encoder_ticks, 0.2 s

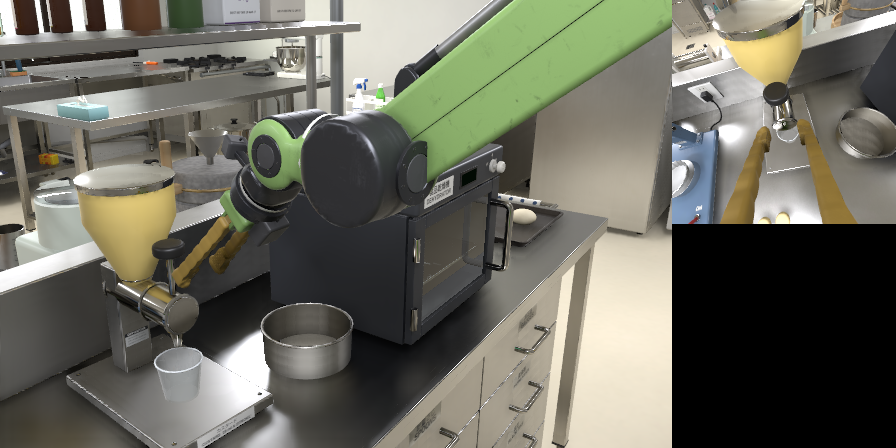R joints 51 -3 127 1 45 -1, 442 -486 245, 44 -54 -71, -77 -64 0, 41. Torso joints 180. Camera 389 304 577, -14 -93 -33, -99 15 0
2631,2017,3488,2063,2560,2035,41,180

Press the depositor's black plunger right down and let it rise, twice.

2633,2012,3426,2069,2552,2026,6,180
